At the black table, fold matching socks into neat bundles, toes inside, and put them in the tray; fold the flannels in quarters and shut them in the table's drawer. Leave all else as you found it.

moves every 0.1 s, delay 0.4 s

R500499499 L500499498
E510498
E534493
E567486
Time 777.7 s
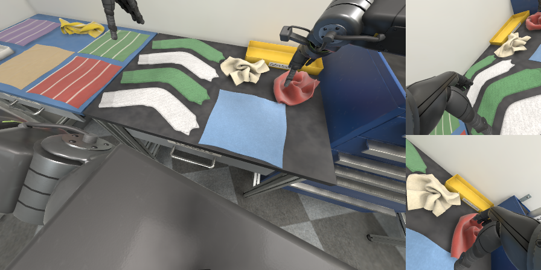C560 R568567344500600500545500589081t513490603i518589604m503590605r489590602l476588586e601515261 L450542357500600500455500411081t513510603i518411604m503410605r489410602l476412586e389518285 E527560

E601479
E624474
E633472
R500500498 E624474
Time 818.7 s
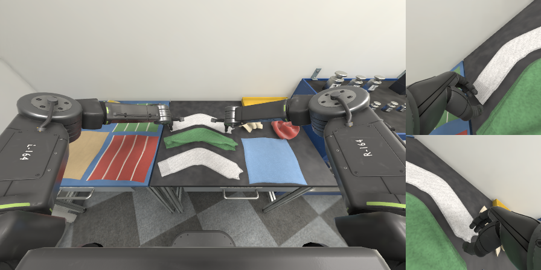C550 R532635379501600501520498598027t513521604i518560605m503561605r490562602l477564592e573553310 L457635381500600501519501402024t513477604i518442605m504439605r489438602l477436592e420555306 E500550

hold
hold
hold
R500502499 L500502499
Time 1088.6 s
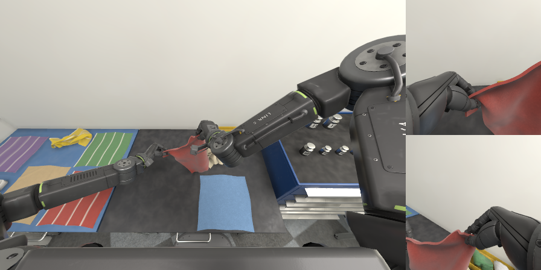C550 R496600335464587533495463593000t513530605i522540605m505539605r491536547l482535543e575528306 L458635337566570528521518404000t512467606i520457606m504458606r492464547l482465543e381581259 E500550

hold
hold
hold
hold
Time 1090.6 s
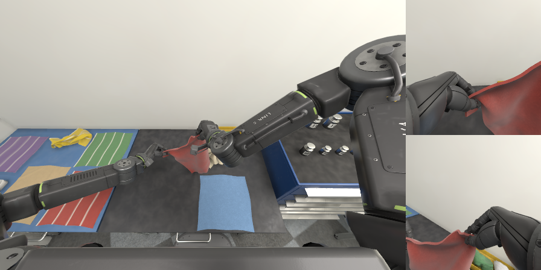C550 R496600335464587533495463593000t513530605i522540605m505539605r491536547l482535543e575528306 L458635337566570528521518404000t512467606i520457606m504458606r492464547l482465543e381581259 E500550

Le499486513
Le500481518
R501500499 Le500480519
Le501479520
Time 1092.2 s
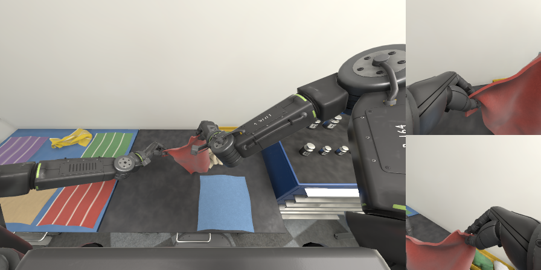C550 R497602336464587533495463593000t513530605i522540605m505539605r491536547l482535543e577532307 L458634337566573517503520402000t512467606i520457606m504458606r492464547l482465543e381566270 E500550

R503502502 L496488501502519506500
R502502502 L495487501502520507500
R502502502 L494486500502521507500
R502502502501501500500 L494485500502521507500
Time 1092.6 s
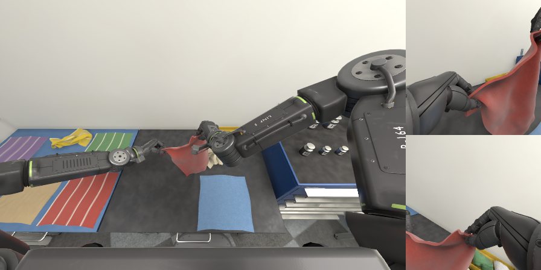C550 R497602336464587533496463593000t513530605i522540605m505539605r491536547l482535543e578533307 L457632337565576507486521403000t512467606i520457606m504458606r492464547l482465543e380564268 E500550

R503503502 L494484500504519508500
R503503502 L493482500509513510500
R503503502500501500500 L492479501513506512500
R503503502 L491477501517501514500
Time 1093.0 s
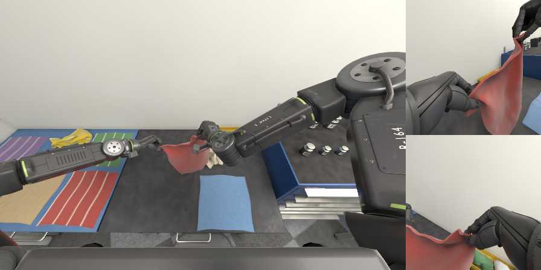C550 R498603338464587533496463593000t513530605i522540605m505539605r491536547l482535543e578534307 L455628338559581495463521410000t512467606i520457606m504458606r492464547l482465543e379567266 E500550

R503502501 L491475502518499514500
R503502501 L492477502519499514500
R503502502 L494479501516497513500
R503503503500501500500 L496483501512491512500
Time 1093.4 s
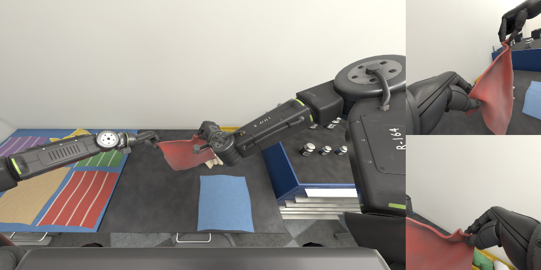C550 R498605339465587534497463593000t513530605i522540605m505539605r491536547l482535543e578535307 L451622338545589501450527418000t512467606i520457606m504458606r492464547l482465543e378563264 E500550

R503503503 L498485501507485509500
R503503502 L498486502505480507500
R503503502 L498486503505478506500
R503502501 L498487503505478506500
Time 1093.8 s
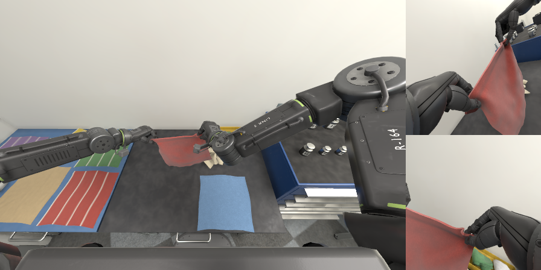C550 R499606340465587534498463593000t513530605i522540605m505539605r491536547l482535543e578536307 L448616340533593517448533421000t512467606i520457606m504458606r492464547l482465543e376558261 E500550

R503502502500501500500e503507500 L499489502504479506500
R503502501e507510499 L500491502504481505500
R503502502e507513499 L500492501503482505500
R503502501e506509499 L501493501503483505500
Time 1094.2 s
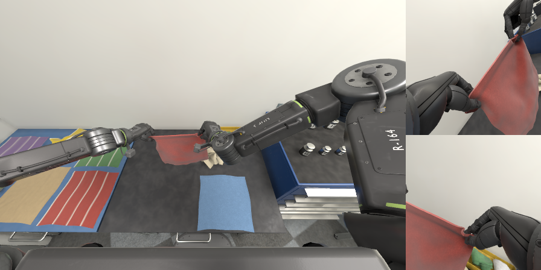C550 R499607341465587534498463593000t513530605i522540605m505539605r491536547l482535543e579537307 L447612341519594529467533412000t512467606i520457606m504458606r492464547l482465543e376561259 E500550

R503501501e501503500 L501494500503484505500
R503502501e500502500 L501495500503485505500
L501496499502486504500
R502502501500501500500 L501497499502487504500
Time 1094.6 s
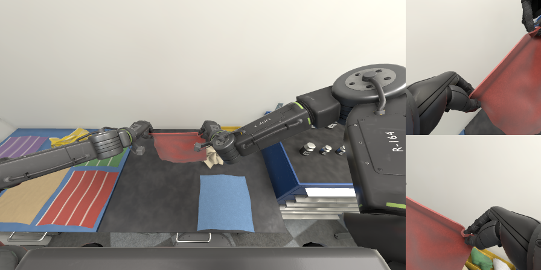C550 R500607342465587535499463593000t513530605i522540605m505539605r491536547l482535543e580539307 L446609342507594534484535408000t512467606i520457606m504458606r492464547l482465543e377563262 E500550

L501498499501489503500
L501499499501493502500
hold
hold
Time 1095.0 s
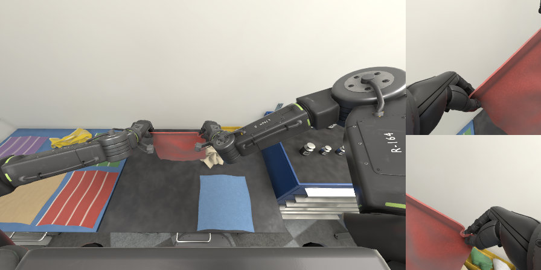C550 R500608342465587535499463593000t513530605i522540605m505540605r491536547l482535543e580540307 L446608342498593537497537407000t512467606i520457606m504458606r492464547l482465543e380566267 E500550

hold
hold
B496504500
B488513500
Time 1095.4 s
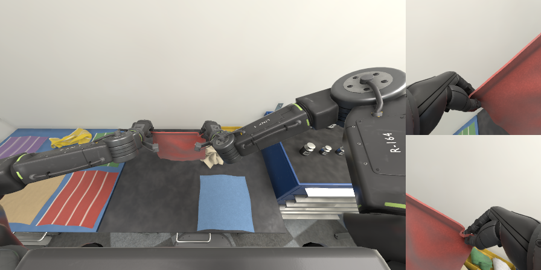C550 R500608342465587535500463593000t513530605i522540605m505540605r491536547l482535543e580540307 L446608342495593537501538407000t512467606i520457606m504458606r492464547l482465543e381567269 E500550

B478525500
B469534500
B462541500
R497498496 B458546500
B458547500
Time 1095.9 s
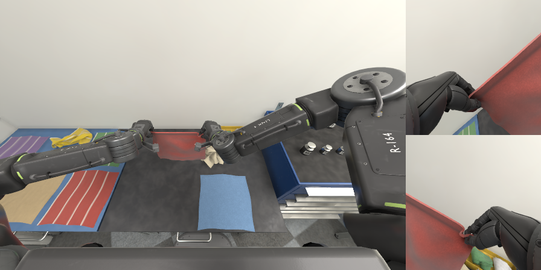C550 R499608342465587534500463593000t513530605i522540605m505540605r491536547l482535543e578540305 L445608341494593537500537407000t512467606i520457606m504458606r492464547l482465543e378567267 E500550

B460544500
B466538500
B473529500
B483519500
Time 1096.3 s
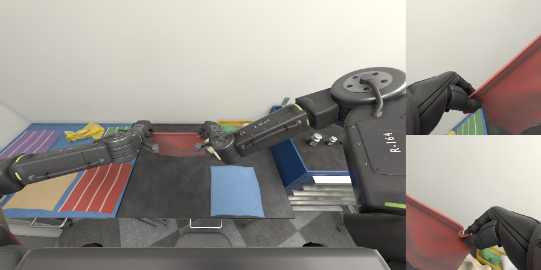C550 R500608342465587535500463593000t513530605i522540605m505540605r491536547l482535543e581540308 L446607342495592538501538407000t512467606i520457606m504458606r492464547l482465543e381567270 E500550

hold
hold
hold
hold
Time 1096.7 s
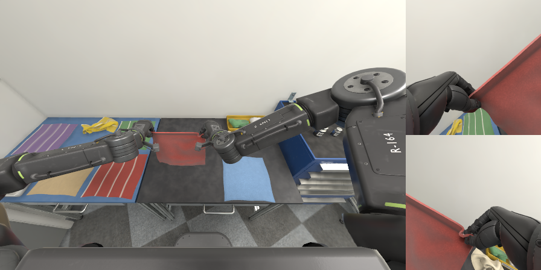C550 R501608343466587535500463593000t513530605i522540605m505540606r491536547l482535543e582540308 L447608343495593538501538407000t512467606i520457606m504458606r492464547l482465543e383567271 E500550

hold
hold
hold
hold
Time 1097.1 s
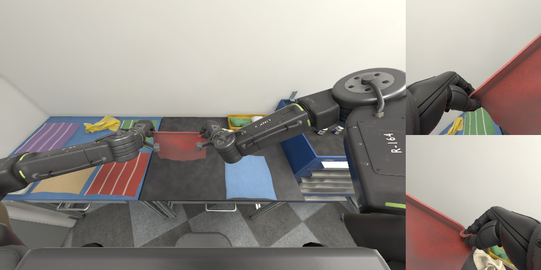C550 R500608342465587534500463593000t513530605i522540605m505540606r491536547l482535543e580540306 L446608342494593537501537407000t512467606i520457606m504458606r492464547l482465543e380567269 E500550

hold
R502500500 L502499500
hold
hold
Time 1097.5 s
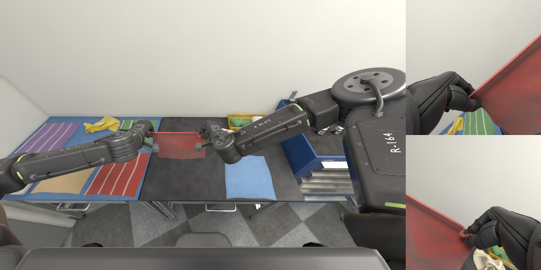C550 R500608343465587535500463593000t513530605i522540605m505540606r491536547l482535543e581540307 L446608342495593538501538407000t512467606i520457606m504458606r492464547l482465543e381567270 E500550

hold
R501499498
hold
hold
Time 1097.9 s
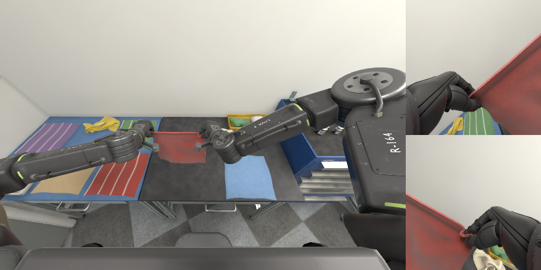C550 R500608342465587535500463593000t513530605i522540605m505539606r491536547l482535543e580540307 L446608342495593537501537407000t512467606i520457606m504458606r492464547l482465543e381567269 E500550

hold
hold
L500500498
hold
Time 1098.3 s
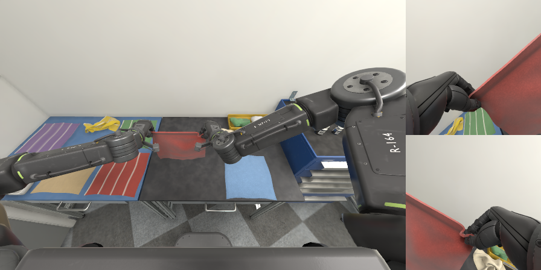C550 R500608342465587535500463593000t513530605i522540605m505539606r491536547l482535543e580540307 L446607342495593537501537407000t512467606i520457606m504458606r492464547l482465543e381567269 E500550

hold
hold
hold
hold
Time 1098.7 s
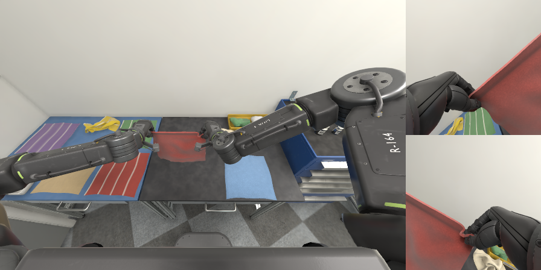C550 R500608342465587535500463593000t513530605i522540605m505539606r491536547l482535543e580540307 L446608342495593537501538407000t512467606i520457606m504458606r492464547l482465543e381567269 E500550

hold
hold
hold
hold
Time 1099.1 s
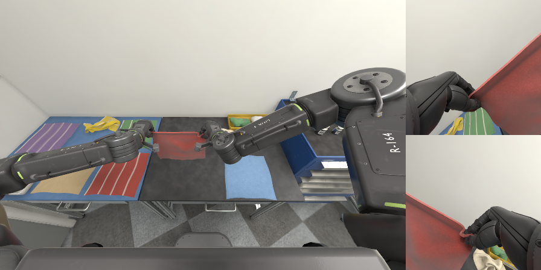C550 R500608342465587535500463593000t513530605i522540605m505539606r491536547l482535543e580540307 L446608342495593537501538407000t512467606i520457606m504458606r492464547l482465543e381567269 E500550

hold
hold
hold
hold
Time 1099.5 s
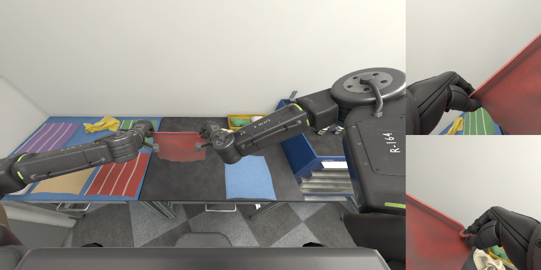C550 R500608342465587535500463593000t513530605i522540605m505539606r491536547l482535543e580540307 L446608342495593537501538407000t512467606i520457606m504458606r492464547l482465543e381567269 E500550

hold
hold
hold
hold
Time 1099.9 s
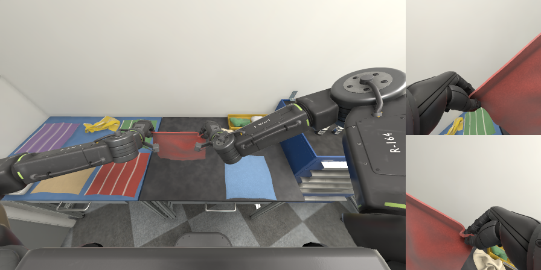C550 R500608342465587535500463593000t513530605i522540605m505539606r491536547l482535543e580540307 L446608342495593537501538407000t512467606i520457606m504458606r492464547l482465543e381567269 E500550

hold
hold
hold
hold
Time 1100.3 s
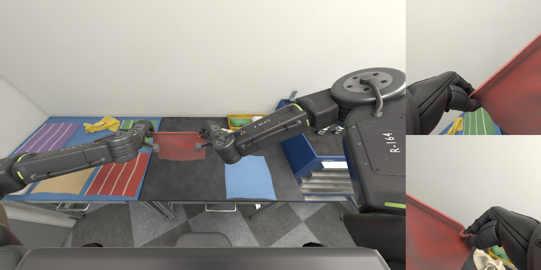C550 R500608342465587535500463593000t513530605i522540605m505539606r491536547l482535543e580540307 L446608342495593537501538407000t512467606i520457606m504458606r492464547l482465543e381567269 E500550

hold
hold
hold
hold
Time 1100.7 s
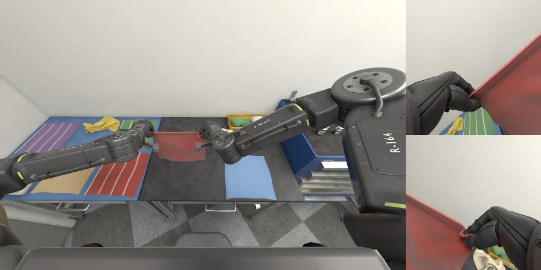C550 R500608342465587535500463593000t513530605i522540605m505539606r491536547l482535543e580540307 L446608342495593537501538407000t512467606i520457606m504458606r492464547l482465543e381567269 E500550

hold
hold
hold
hold
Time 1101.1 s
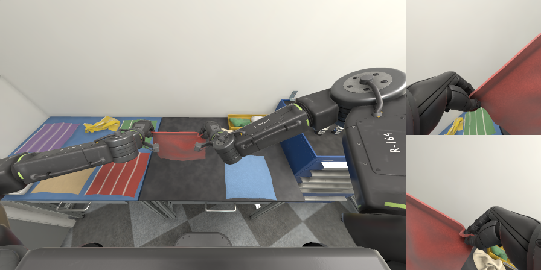C550 R500608342465587535500463593000t513530605i522540605m505539606r491536547l482535543e580540307 L446608342495593537501538407000t512467606i520457606m504458606r492464547l482465543e381567269 E500550

hold
hold
hold
R501504495 L500504494
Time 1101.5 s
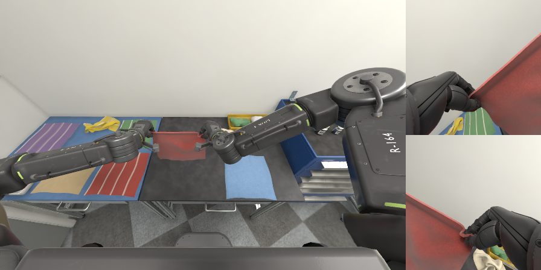C550 R500608342465587535500463593000t513530605i522540605m505539606r491536547l482535543e580540307 L446608342495593537501538407000t512467606i520457606m504458606r492464547l482465543e381567269 E500550

R501509491 L500509490
R501515487 L500515487
R502517487 L500517487
R502519488 L500519488
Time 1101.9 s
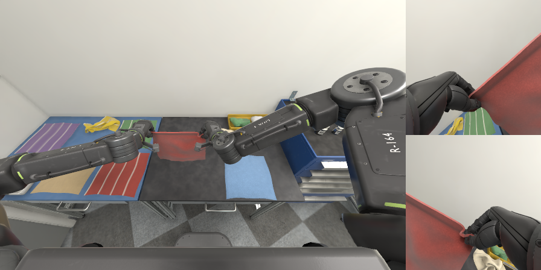C550 R500608342465587535500463593000t513530605i522540605m505539606r491536547l482535543e580541307 L446608342495593537501538407000t512467606i520457606m504458606r492464547l482465543e381567269 E500550

R502520490 L500521490
R501522492e502526500 L500522493e499506497
R501523495e503529499 L500523495
R502524500e506532497 L500524500
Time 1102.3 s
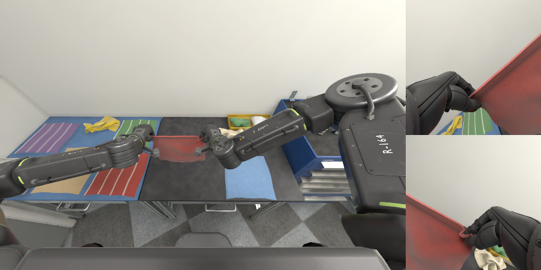C550 R500613339465587535500463593000t513530605i522540605m505539606r491536547l482535543e580545308 L446613338495593538501538407000t512467606i520457606m504458606r492464547l482465543e381569267 E500550

R502524506e506531496 L500525505
R502524512e503525497 L500524512
R502523517e499520498 L500524516
R502523520e498515499 L500523520
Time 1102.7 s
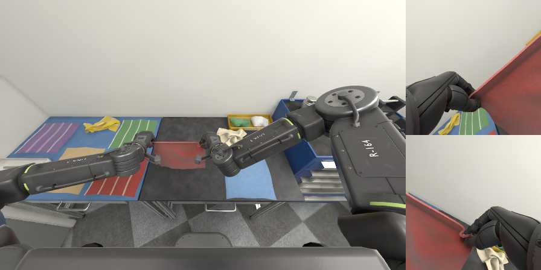C550 R500621337466587535500463593000t513530605i522540605m505539606r491536547l482535543e580554308 L446620337495593537501538407000t512467606i520457606m504458606r492464547l482465543e381572267 E500550

R502522521e498517498 L500522521
R502521523e498520497 L500521523
R502520523e498519497 L501520523
R502519524 L500520524
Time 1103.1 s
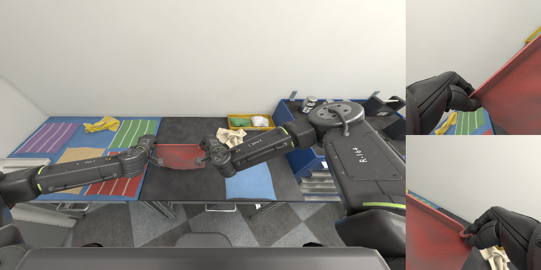C550 R500628342465587535500463593000t513530605i522540605m505539606r491536547l482535543e580561307 L446628342495593537501537407000t512467606i520457606m504458606r492464547l482465543e383575269 E500550

R502519523 L500519523
R501519523 L500519523
R501519522 L500519522
R501518521 L500518520
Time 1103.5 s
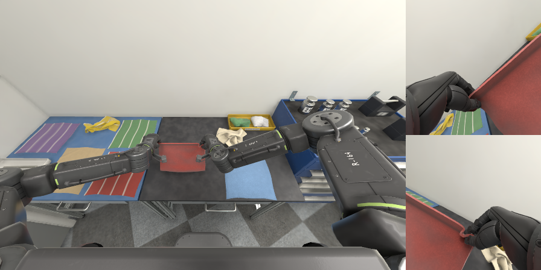C550 R500635350465587535500463593000t513530605i522540605m505539605r491536547l482535543e580567306 L446635350495593537501537407000t512467606i520457606m504458606r492464547l482465543e387579273 E500550

R502517520e488510501 L500518519
R502516518e488509501 L499517518
R502516517e488509501 L500516517
R501515516e489510500 L500515516
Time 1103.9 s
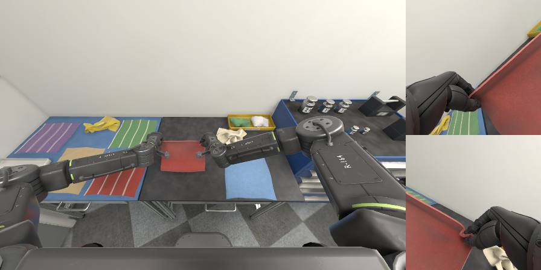C550 R500642357465587535500463593000t513530605i522540605m505539605r491536547l482535543e577571306 L446642357495593537501537407000t512467606i520457606m504458606r492464547l482465543e391582277 E500550

R502514515e489510500 L500514514
R501512513e489509500 L500513513
R501511511 L499511511
R502507507
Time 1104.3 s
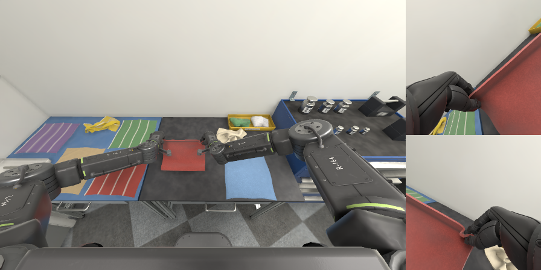C550 R500647363465587535500463593000t513530605i522540605m505539605r491536547l482535543e573574306 L446646363495593537501537407000t512467606i520457606m504458606r492464547l482465543e395585280 E500550

L499504503
L500501500
hold
hold
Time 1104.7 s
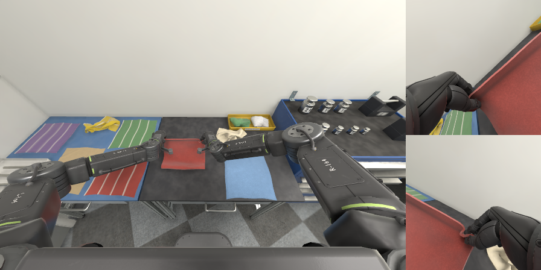C550 R500651367465587535500463593000t513530605i522540605m505539605r491536547l482535543e570577306 L446651367495593537501537407000t512467606i520457606m504458606r492464547l482465543e398587282 E500550

hold
hold
hold
R501500495501500500500 L499501495501501500500
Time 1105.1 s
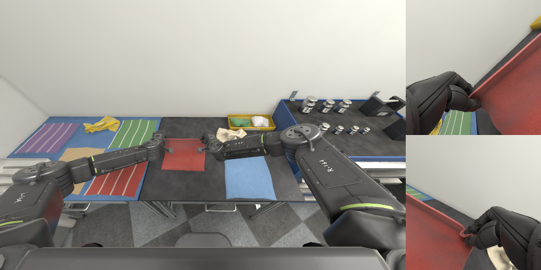C550 R500651368465587535500463593000t513530605i522540605m505539605r491536547l482535543e570577306 L446651368495593537501538407000t512467606i520457606m504458606r492464547l482465543e399587282 E500550

R501501491502501499500 L499502492
R500502487 L499503488502501500500
R500503485503502498500 L499504487503501499500
R500504484 L499505485503502499500
R500505482503502498500 L499507485504502499500
R500506481503502498500e497507498 L499508484504502499500
R500508480504502498500e496508498 L499510484504502499500
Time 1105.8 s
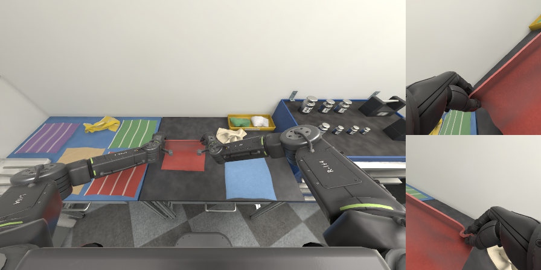C550 R500652364467587537500461592000t513530605i522540605m505539606r491536547l482535543e571578305 L446652365496592540500540408000t512467606i520457606m504458606r492464547l482465543e397588280 E500550

R500509480504502498500 L499511483504502499500
R500511480504502498500 L498513483
R500512480504502497500e497518491 L498514483504501499500e499507491
R500514480504502497500e499523488 L499515484504501499500
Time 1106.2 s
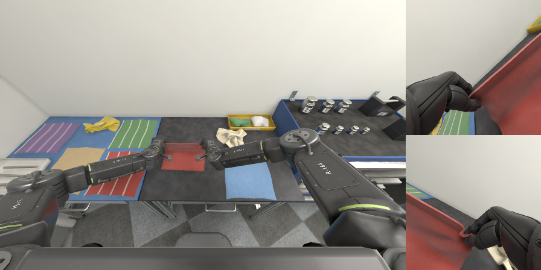C550 R500655359470586541502457590000t513530605i522540605m505540606r491536547l482535543e571581305 L446655360497590544499544410000t512467606i520457606m504458606r492464547l482465543e396590276 E500550

R500515481504502497500e498524487 L499516484504502499500
R500516481505502498500e498526485 L499516484504502499500
R500516482505502498500e498526484 L499516485504502500500
R500516483505502498500e497524485 L499516486504501500500
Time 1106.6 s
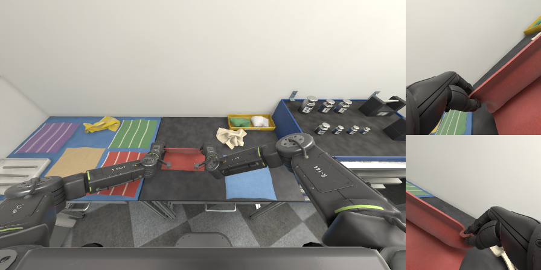C550 R499659353473585545502453588000t513530605i522540605m505540606r491536547l482535543e570586302 L445659355499588548498548412000t512467606i520457606m504458606r492464547l482465543e395593273 E500550

R501516485504502498500e496524484 L499516487503501500500
R501516486504502498500e496524483 L499516487503501499500
R501516487504502498500e496523482 L499515488503501499500
R501516488504502498500e494521483 L499515489503502499500
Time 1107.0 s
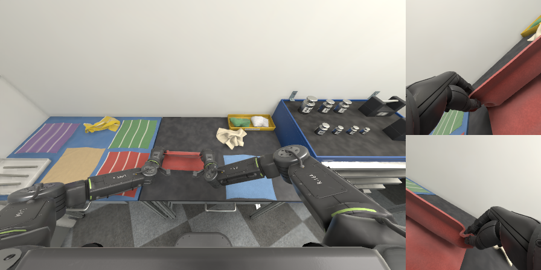C550 R499664347476583550503449586000t513530605i522540605m505540606r491536547l482535543e569594298 L445665351500585552497552415000t512467606i520457606m504458606r492464547l482465543e396596270 E500550

R500515489503502498500e494519485 L499514490503501500500
R500514490503502498500e494517486 L499514491502501500500
R500513491e494515487 L499512492502501500500
R501511492503501499500e495513487 L499511493502501500500
